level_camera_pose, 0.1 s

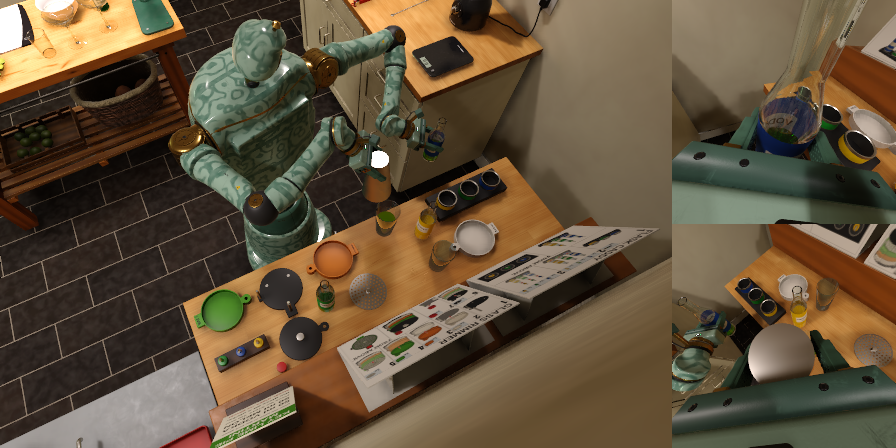R 136 1108 734, 69 72 -7, -11 1 -99, 70. L 376 1301 970, 93 34 -12, -14 2 -99, 57. Base. Camera 1444, 0 90 44, 100 0 0
R534777434569572493489501401070 L594825493593534488486502401057 B500500500

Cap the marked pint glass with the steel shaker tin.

R542781425569572493489501401060 L594825493593534488486502401047
